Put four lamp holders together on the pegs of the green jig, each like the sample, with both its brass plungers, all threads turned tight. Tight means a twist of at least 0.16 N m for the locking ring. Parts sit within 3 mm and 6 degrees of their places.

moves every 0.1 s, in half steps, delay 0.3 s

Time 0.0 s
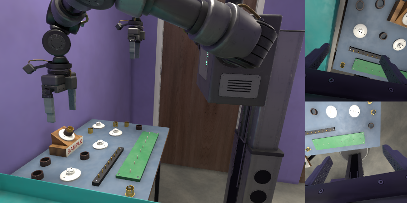C515 R481511486500600500511500599110e523419532 L434553395500600500511500599110e474466352

hold
R500494500 L500494500
R500482500e500482500 L500480500e500482500
R500462500e500464500 L500462500e500464500
R502448499e502450499 L502448499e500450500
R503444501e504450500 L502446499e502448499
R502446499e504450500 L502446499e502450499
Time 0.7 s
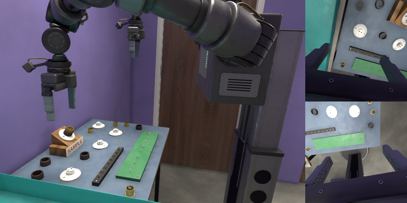C515 R481509486500600500511500599110e523418532 L433550395500600500511500599110e474465352

R500452500e500454500 L501452502e500452500
R500460500e496456500 L500460500e498456501
R498474501e492464501 L500474500e498466501
L500488500
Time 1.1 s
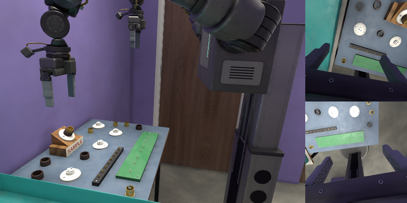C515 R482498486500600500511500599110e524409532 L434540395500600500511500599110e474455352

hold
hold
hold
hold
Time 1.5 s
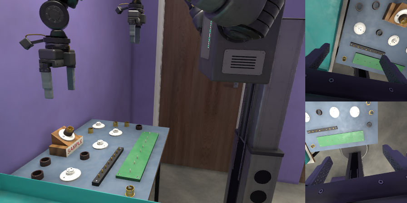C515 R481494486500600500511500599110e523402532 L434535395500600500511500599110e474448352

hold
B500500494
B499500483
B497500469
R502500506 L501498506 B496500456
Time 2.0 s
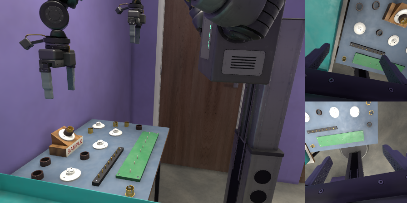C515 R481494486500600500511500599110e523402532 L434535395500600500511500599110e474448352

B496500444
B495500434
L502500504 B494500428
R503498501 L501500502 B494500423
